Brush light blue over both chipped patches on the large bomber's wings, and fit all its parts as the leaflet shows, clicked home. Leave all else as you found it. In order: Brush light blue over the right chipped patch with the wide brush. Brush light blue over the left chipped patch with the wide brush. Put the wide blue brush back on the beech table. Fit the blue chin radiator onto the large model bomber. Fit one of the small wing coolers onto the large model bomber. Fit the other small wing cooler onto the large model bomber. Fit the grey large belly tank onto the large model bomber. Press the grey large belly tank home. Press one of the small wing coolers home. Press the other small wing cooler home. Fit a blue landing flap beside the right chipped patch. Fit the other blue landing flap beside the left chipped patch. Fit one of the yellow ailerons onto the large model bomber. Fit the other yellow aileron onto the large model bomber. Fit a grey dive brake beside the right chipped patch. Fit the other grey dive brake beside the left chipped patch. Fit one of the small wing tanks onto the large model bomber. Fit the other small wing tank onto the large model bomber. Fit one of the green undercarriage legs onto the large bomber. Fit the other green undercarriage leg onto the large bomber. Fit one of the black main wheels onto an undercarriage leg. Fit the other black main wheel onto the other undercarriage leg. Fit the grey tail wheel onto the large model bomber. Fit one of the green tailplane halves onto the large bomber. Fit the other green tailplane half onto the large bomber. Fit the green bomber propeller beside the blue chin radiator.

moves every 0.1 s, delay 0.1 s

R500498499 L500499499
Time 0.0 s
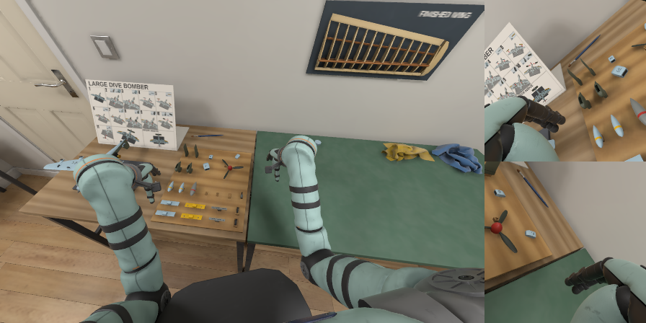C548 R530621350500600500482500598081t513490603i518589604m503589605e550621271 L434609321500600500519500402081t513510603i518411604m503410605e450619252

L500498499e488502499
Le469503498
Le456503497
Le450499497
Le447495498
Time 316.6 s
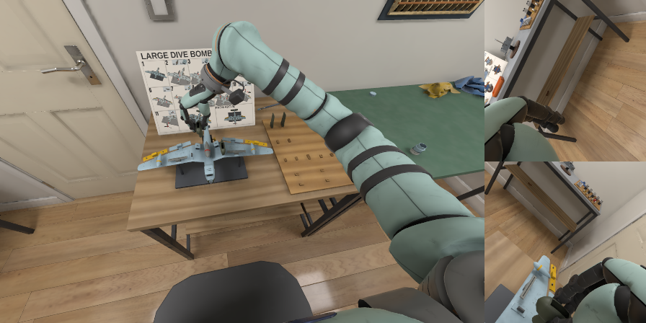C553 R471573334499600500400499496008t513528605i521548606m505550605e559562317 L360608224505598479600495504081t513510603i518411604m503410605e387543162

R483524490
R494530495
R500528499500500501500e500525493
R502523499
R502518499
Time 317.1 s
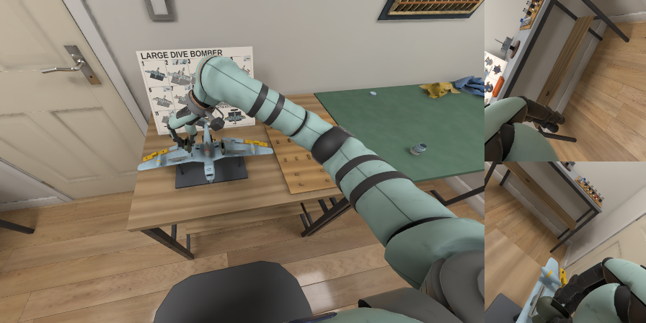C553 R464587330498600500400498498008t513528605i521548606m505550605e553569315 L360608224505598479600495503081t513510603i518411604m503410605e387543162

R501509499
R501502499
hold
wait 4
R502498500
hold
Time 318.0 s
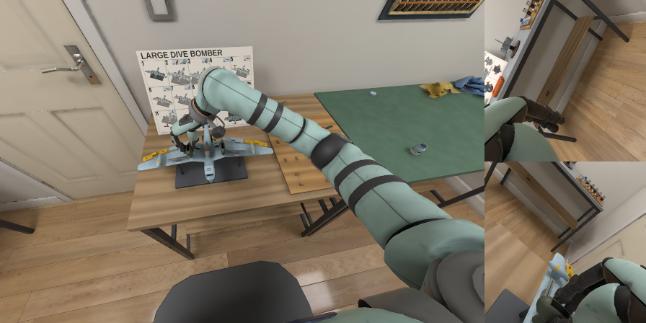C553 R464591330498600500400498498008t513528605i521548606m505550605e554573313 L360608224505598479600495504081t513510603i518411604m503410605e387543162

hold
hold
R502500499501497502500
R502501499503495504500
R502502499
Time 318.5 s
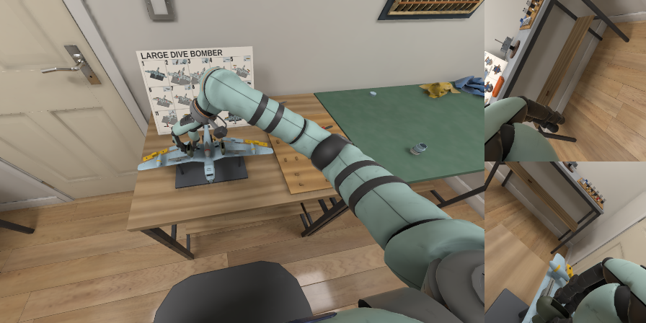C553 R465591330496600501400496495008t513528605i521548606m505550605e554574313 L360608224505598479600495504081t513510603i518411604m503410605e387543162

R501502500501499501500
R501502499
R501502499
R501502499
R501503499
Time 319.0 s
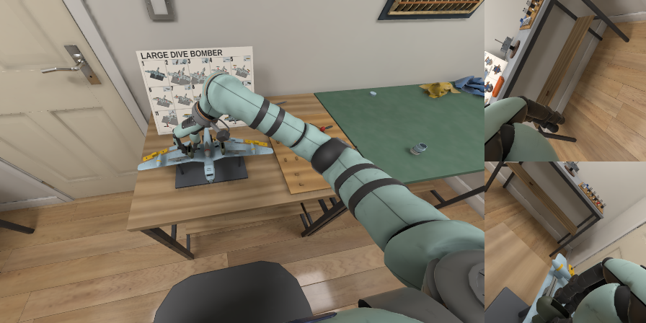C553 R464593330494600503400494493008t513529605i521548606m505550605e555576312 L360608224505598479600495504081t513510603i518411604m503410605e387543162

R501503499
R502503499
R501504499
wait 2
R502501499
R502499499t503510497i498493498m500496498
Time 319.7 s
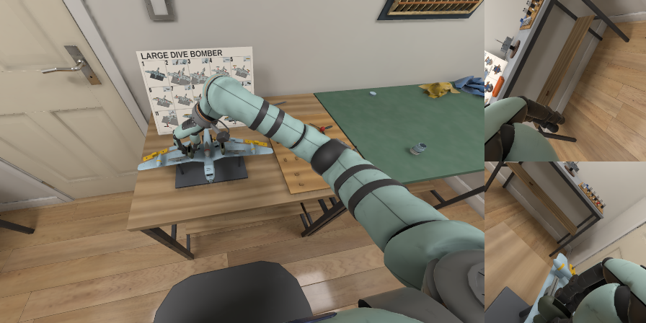C553 R464593331494600503400494493007t512529605i521548606m505549605e555577312 L360608224505598479600495504081t513510603i518411604m503410605e387543162

Rt501503499i499497499m500498499
Rt500499500i500501500m500501500
Rt500499500m500501500
Rt500498500i500502500m500502500
Rt500498500i500502500m500502500
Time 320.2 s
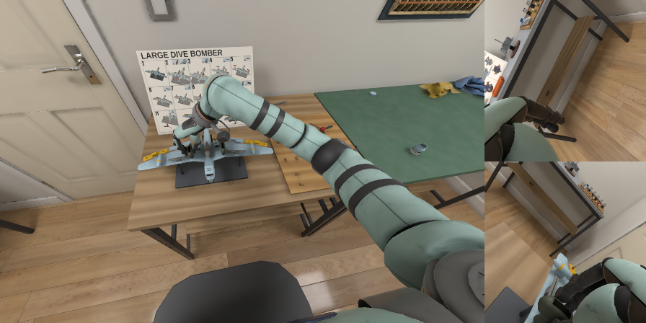C553 R465593330494600503400494493011t512527605i521550606m505551605e555576312 L360608224505598479600495504081t513510603i518411604m503410605e387543162

Rt500495500i500507499m500506500
Rt500492500i499510499m500511500
Ri499508499m500508500
Rm500503500
hold
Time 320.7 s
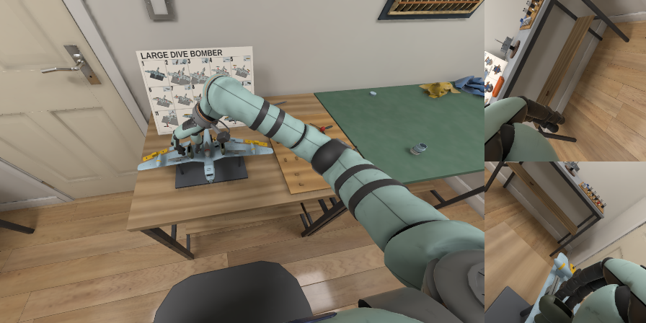C553 R465593330494600503400494493028t512520605i520559605m505561605e555576312 L360608224505598479600495504081t513510603i518411604m503410605e387543162

hold
R501498500t500500499
R501495500
R501490499
R501483499i500499500
R503477499
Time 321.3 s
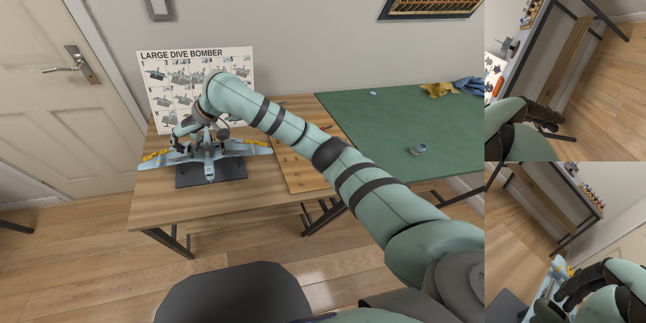C553 R464591330494600503400494493028t512519604i520560605m505560605e555575313 L360608224505598479600495504081t513510603i518411604m503410605e387543162

R513474501
R526475504501499500500
R539484508502498501500
R549494509503498501500e538505495
R553499510504499501500e541508491
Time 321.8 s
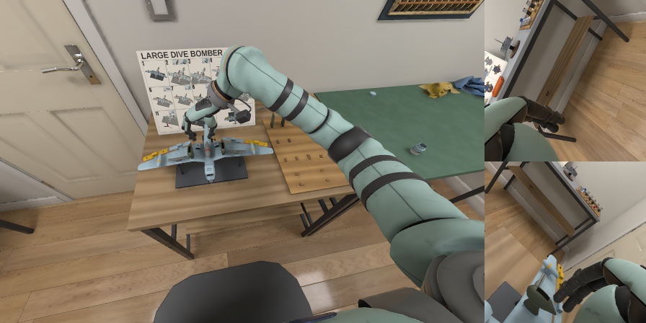C553 R477580333493600505401494491028t512519604i520559605m505560605e563569315 L360608224505598479600495504081t513510603i518411604m503410605e387543162

R554501511503499501500e542507488
R553502510503498500500e540505486
R553502510503498500500e539504485
R553502510503499500500e538503483
R554502510503499500500e535502481
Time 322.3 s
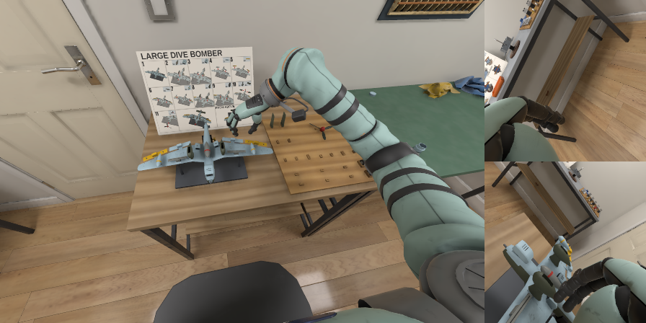C553 R506581339491599512401492488028t512519604i520559605m505560605e586572308 L360608224505598479600495504081t513510603i518411604m503410605e387543162

R554502511503498500500
R553503510503498500500
R553502510503499500500
R554502511503499500500
R554502511504499501500e521501480
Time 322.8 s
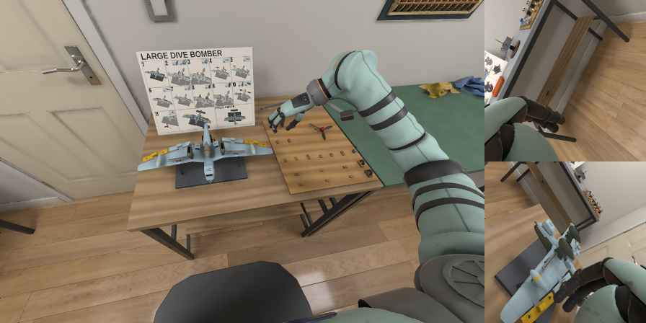C553 R534583346489598518401492485028t512519604i520559605m505560605e604573297 L360608224505598479600495504081t513510603i518411604m503410605e386543162

R552502510504499501500e518501482
R549503509503499500500e515498485
R545502508502499500500e512497488
R535501506502499500500 L500499499
R524501504
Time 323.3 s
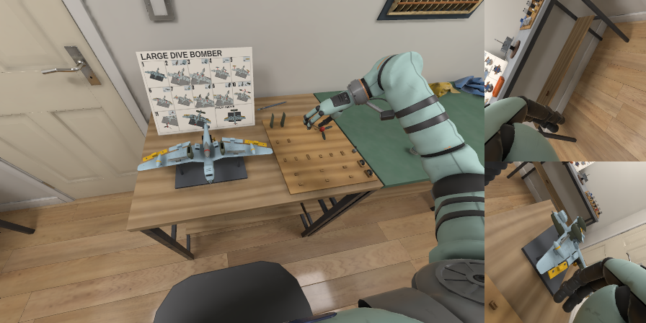C553 R560584351486596523402490483028t512519604i520559605m505560605e613572288 L360608224505598479600495504081t513510603i518411604m503410605e386543162

R513500502501500499500
hold
hold
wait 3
R500499499
R499499499
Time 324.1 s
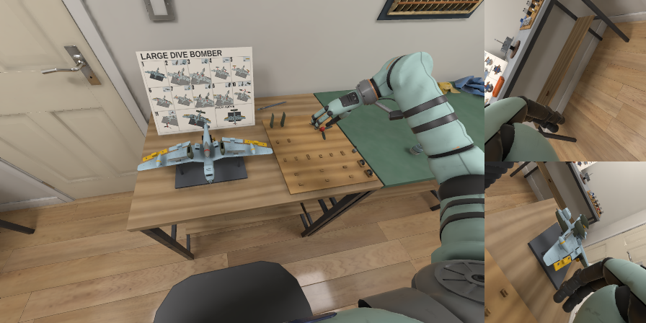C553 R564585352487596524402491482028t512519604i520559605m505560605e615572286 L360608224505598479600496504081t513510603i518411604m503410605e386543162

hold
hold
hold
B498497500
B491487500
B483474501
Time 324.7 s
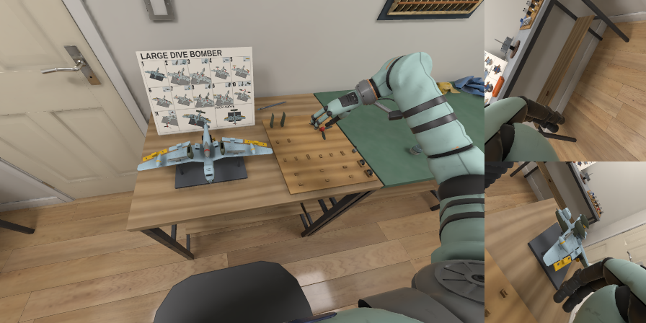C553 R564585352487596524402492482028t512519604i520559605m505560605e615572286 L360608224505598479600495504081t513510603i518411604m503410605e387543162

B476464501
B472458501
B472459502
B477465502
B484475501
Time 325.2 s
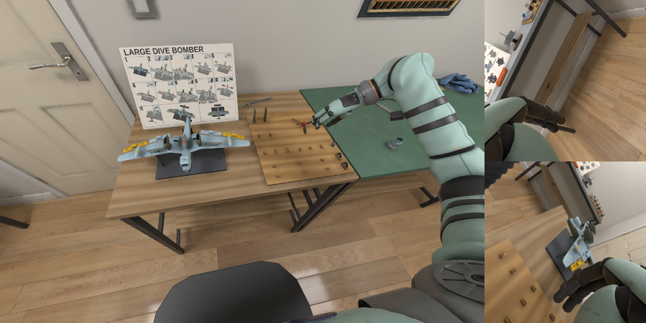C553 R564585352487596525402491482028t512519604i520559605m505560605e613572286 L359607224505598479600496504081t513510603i518411604m503410605e385543162

B492488500
hold
hold
hold
hold
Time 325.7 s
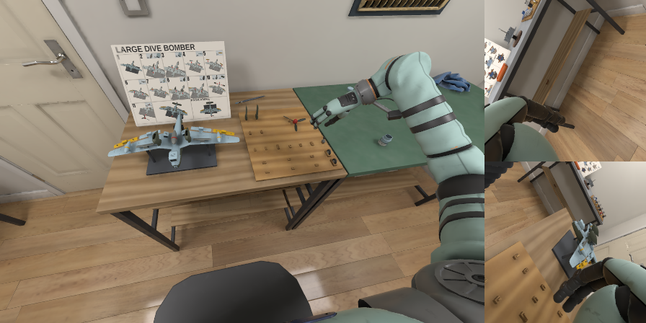C553 R564585352487596524402492482028t512519604i520559605m505560605e615572286 L360608224505598479600495504081t513510603i518411604m503410605e387543162

hold
hold
hold
hold
Ri500502500
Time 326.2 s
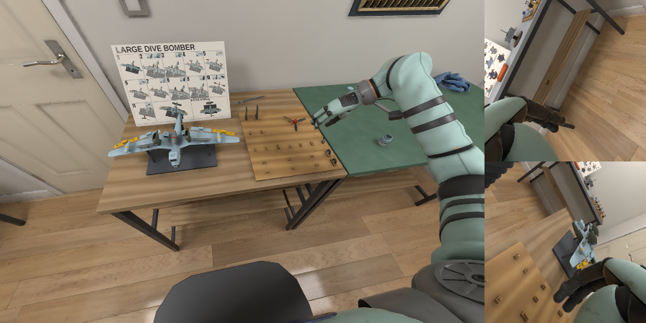C553 R564585352487596524402491482028t512519604i520559605m505560605e614572286 L360608224505598479600496504081t513510603i518411604m503410605e386543162

Rt500494502i499508502m500493496
Rt500484502i497519502m499482484
Rt501476500i495523500m500477467
Rt501476498i494521497m501483465
Rm501494474
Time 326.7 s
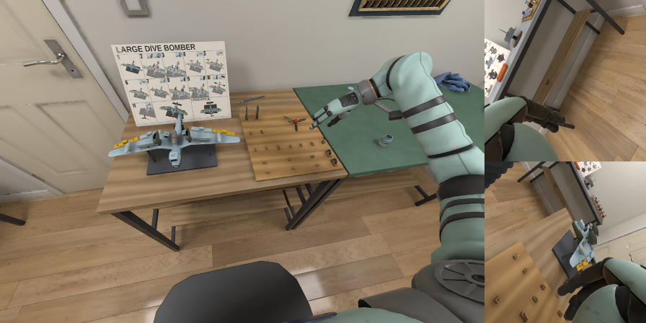C553 R564585352487596524402491482041t512506606i518577608m504543590e615572286 L360608224505598479600496504081t513510603i518411604m503410605e386543162

hold
Ri499503499m500501495
hold
hold
hold
hold
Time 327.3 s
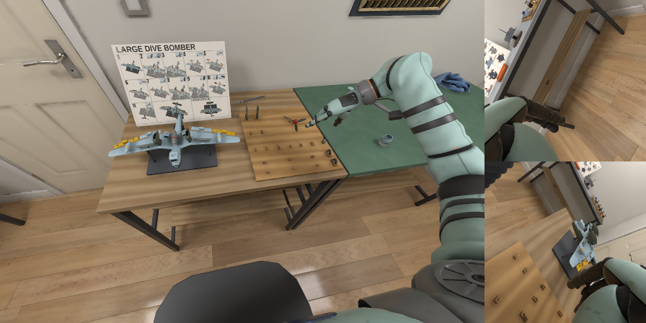C553 R564585352487596524402491482061t513490603i513588604m505537563e615572286 L360608224505598479600496504081t513510603i518411604m503410605e386543162

R509505500t500508501i500496501
R518512502t500514501i500491501
R527519504t499516501i499489501
R533524505t499513500i499487500
R537528506t500512500i500488500
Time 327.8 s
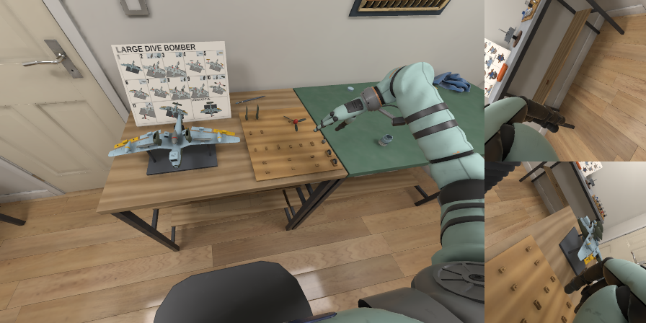C553 R573592354487596524402491482042t513503605i513579605m505537563e616574284 L360608224505598479600495504081t513510603i518411604m503410605e386543162

R536530506t500514500i500488500
R528531504t500514500i500488500
R519531502i500488500
R510527501t500505500i500491500
R503519500t500502499i500495499m500500499
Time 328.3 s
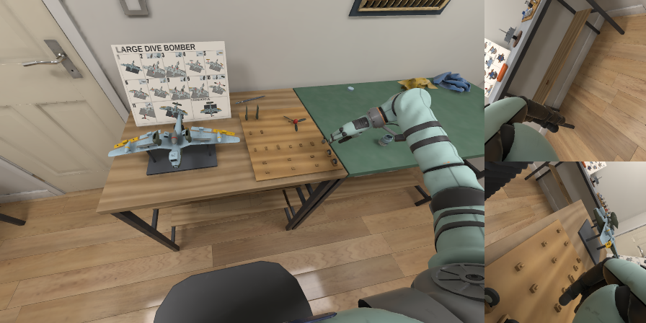C553 R588609356486596524402491482016t512520605i513560605m505537563e614579282 L360608224505598479600496504081t513510603i518411604m503410605e386543162

R501509499t500499500i500498500
R500502499t500499500
Rt500503499i500496499
Rt500501500i500498500
Rt500501500
Rt501504499i501496499m500500499
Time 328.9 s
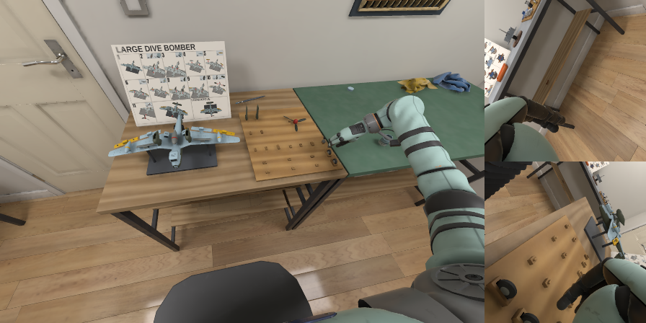C553 R588613357487596524402491482012t513522604i513556605m505537562e613581282 L360608224505598479600496504081t513510603i518411604m503410605e386543162

R500499499t500502500i500499500m500500501
R500504499i500498500m500500501
R500509499500500499500t500504499i500496499m500500499
R500511499t500499500i500501500m500499500
R500510499t500503499i500497499m500500499
R500508499t500498501i499503501m500500501
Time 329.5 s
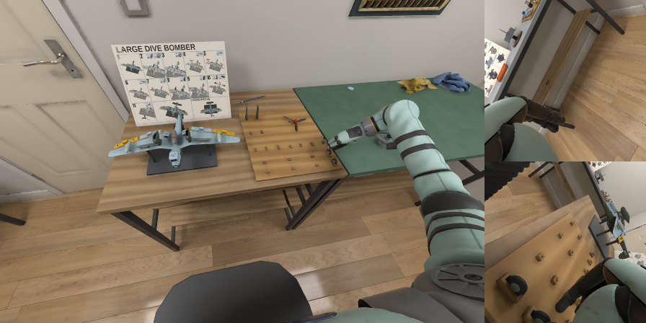C553 R588618356488596524402492482006t513525603i513552604m505536562e612583282 L360608224505598479600496504081t513510603i518411604m503410605e386543162

R500506499t500501500i500499500
Rt501505499i501496499m500500498
Rt500499501i500502501m500500501
Rt500500501i500501501m500500501
Rt499501501i499499501
R500499499t500504500i500496500
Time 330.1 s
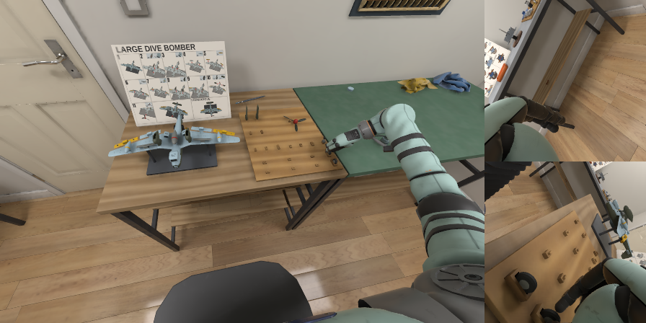C553 R588620356488596524402492482006t513526604i513553605m505536562e612584282 L360608224505598479600496504081t513510603i518411604m503410605e386543162

Rt500505500i500495500
Rt500504500i501495500
Rt500504500i501495500
Rt500504500i501495500
Rt500501499i500498499
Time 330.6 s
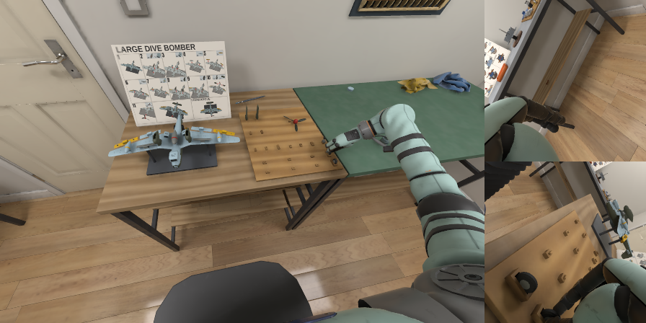C553 R588620356488596524402492482000t513531604i514547606m505537563e612584281 L360608224505598479600496504081t513510603i518411604m503410605e386543162

Rt501505498i501494497m500500498
Rt501509496i501490495m500500497
Rt501511496
R500496499m500500497
R500494499m500500497
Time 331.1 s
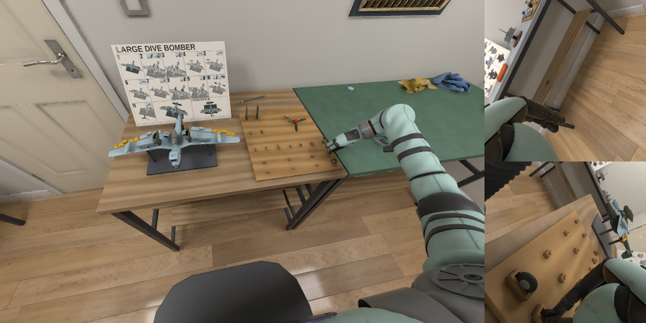C553 R588620356488596524402492482000t513532604i514545605m505537560e612584281 L360608224505598479600496504081t513510603i518411604m503410605e386543162

R501492499
R501489499m500500497
R500486499
R499486499
R500490499m500500498
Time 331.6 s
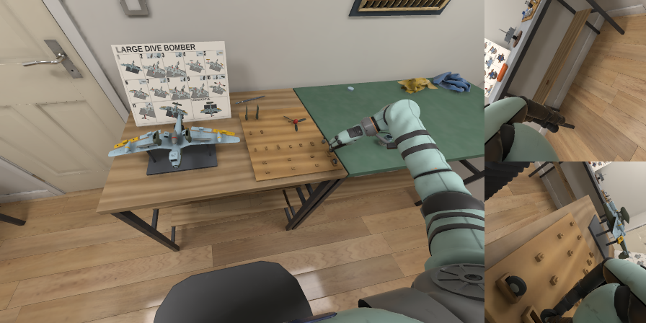C553 R588616356488596524402492482000t513532604i514546605m505537556e613582282 L360608224505598479600496504081t513510603i518411604m503410605e386543162

hold
hold
Rm500500498
R498498499
R490496498
R480493497
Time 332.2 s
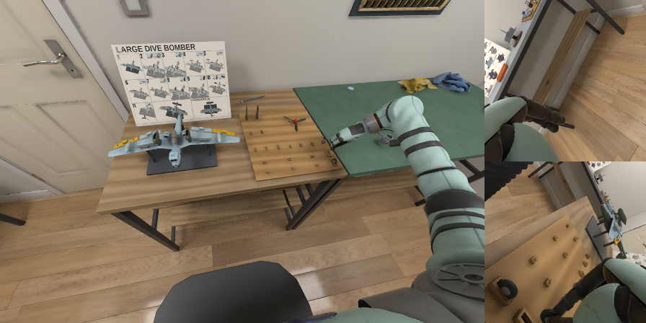C553 R588613356488596524402492482000t513532604i514546605m505537554e613581282 L360608224505598479600496504081t513510603i518411604m503410605e386543162

R469489497e495506501
R460486496e493507504
R455485496
R452485495
R451483495
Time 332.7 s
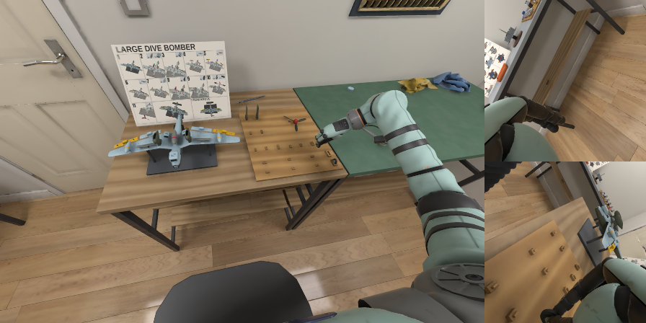C553 R570608355489596524402493482000t513532604i514546605m505537553e611584283 L360608224505598479600496504081t513510603i518411604m503410605e386543162

R452483495
R451484495
R451484495e481501518
R451483495500500500500e478500520
R451483496e477498521
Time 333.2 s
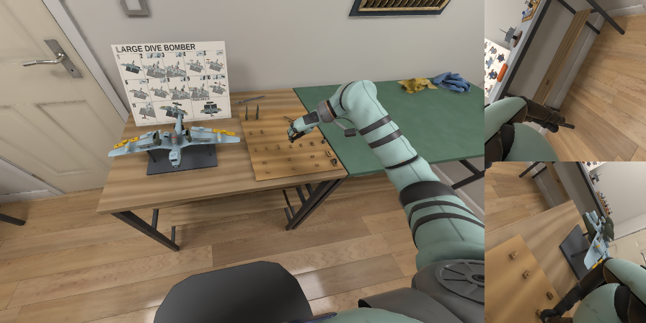C553 R543600353489596524402493482000t513532604i514546605m505537553e604584290 L360608224505598479600496504081t513510603i518411604m503410605e386543162

R451484496e475497521
R452484495e473496520
R452483495e471495520
R452483495501499500500e468494520
R452483495
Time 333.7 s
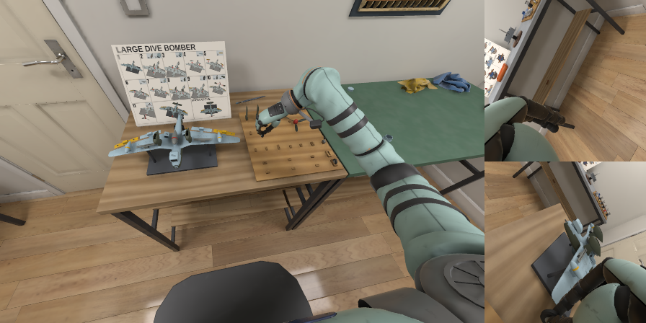C553 R516592351490597524402494482000t513532604i514546605m505537553e590582302 L360608224505598479600496504081t513510603i518411604m503410605e387543162

R451483495
R452484495
R452484495
R453484495
R453484495e458488509
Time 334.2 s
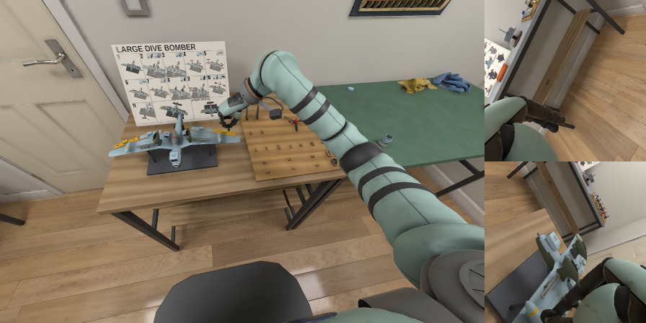C553 R489584348490597524402494481000t513532604i514546605m505537553e571575312 L360608224505598479600495504081t513510603i518411604m503410605e387543162

R454484495e457488506
R456487496e460487504
R464496496e467492501
R473505497e475500498
R486512498
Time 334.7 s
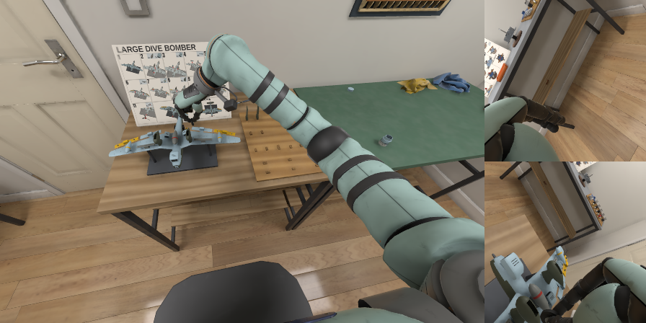C553 R464578346490597524402495481000t513532604i514546605m505537553e550569315 L360608224505598479600495504081t513510603i518411604m503410605e387543162

R496515499500499500500
R501510500
hold
R501499499501500501500
hold
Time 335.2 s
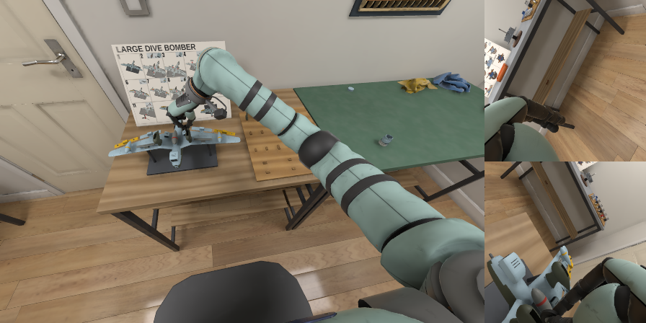C553 R460584346490597524402495481000t513532604i514546605m505537553e546571313 L360608224505598479600495504081t513510603i518411604m503410605e387543162

R501498499
hold
hold
R502498499
R503498499
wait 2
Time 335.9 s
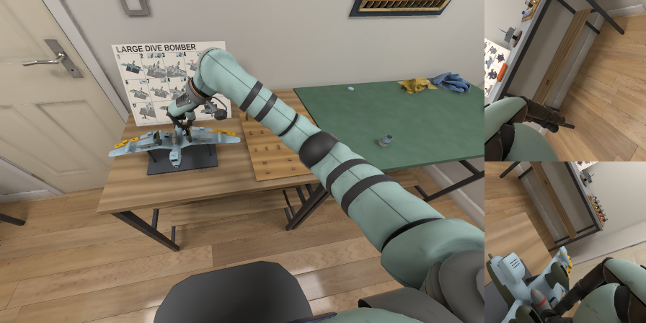C553 R460584346489596525402494481000t513532604i514546605m505537553e547572313 L360608224505598479600495504081t513510603i518411604m503410605e387543162

hold
R501501498499501500500
R501503498499502500500
R501503498
R501503499
R501502499t502510497i501492497m500501499
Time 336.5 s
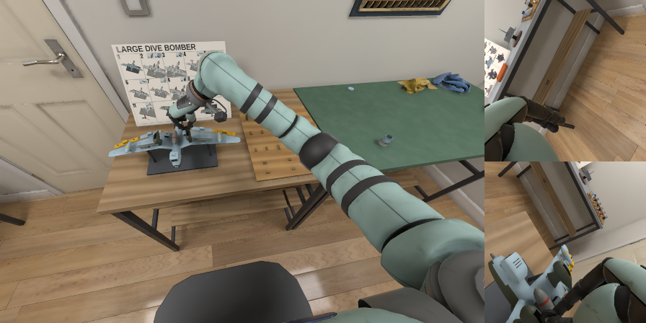C553 R460585345490597524402494482000t513532604i514546605m505537553e547573313 L360608224505598479600495504081t513510603i518411604m503410605e387543162

R501502499
R501502499
R501502499
R502502499
R502502499
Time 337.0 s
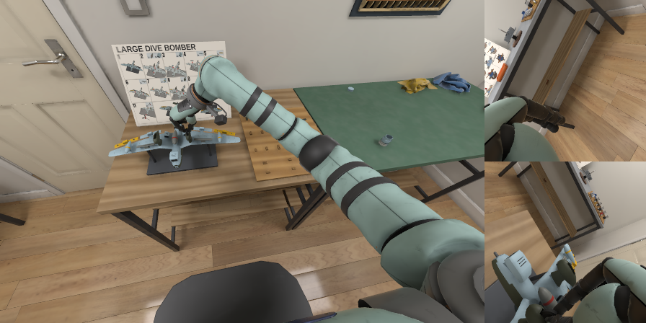C553 R460587345490597524402494482000t513532604i514546605m505538552e547574312 L360608224505598479600495504081t513510603i518411604m503410605e387543162

R501502499
R501502499
hold
hold
hold
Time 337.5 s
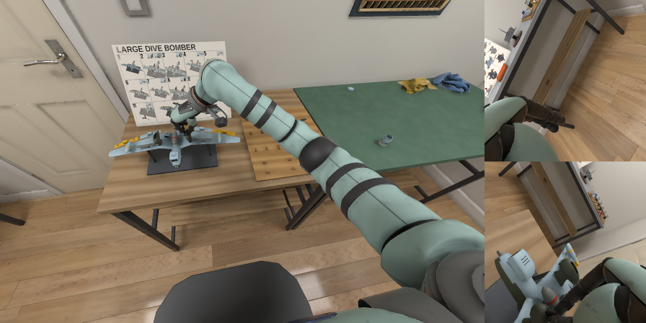C553 R460589345490597524402494482000t513532604i514546605m505538552e547575312 L360608224505598479600495504081t513510603i518411604m503410605e387543162

R501499500
Rt502507498i501493498
Rt500502499i500498499
R501499499t500499500i500501500
Rt500499500i500501500
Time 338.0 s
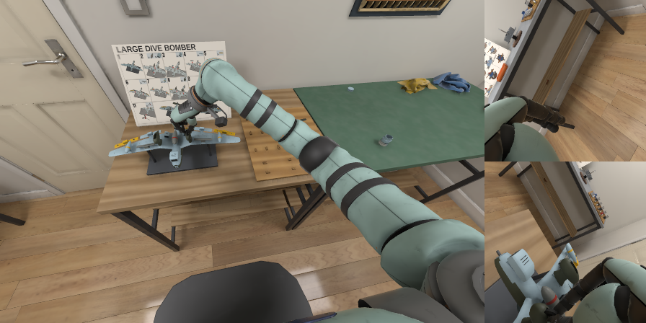C553 R460588346490597524402494482000t513532604i514546605m505538552e547575312 L360608224505598479600495504081t513510603i518411604m503410605e387543162

Rt500498500i500502500
Rt500498500i500502500
Rt500494500i499506500m500500501
Rm500497503
Ri499505500m500500505
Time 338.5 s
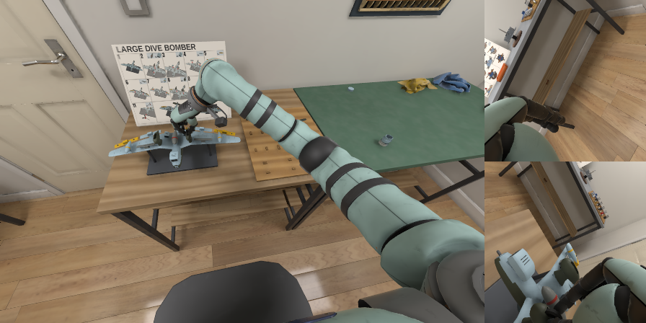C553 R460589345490597524402494482002t513529604i513549605m506538552e547575312 L360608224505598479600495504081t513510603i518411604m503410605e387543162

Rm500499507
hold
R501495499m500501503
R502490499m500500502
R504484499m500500502
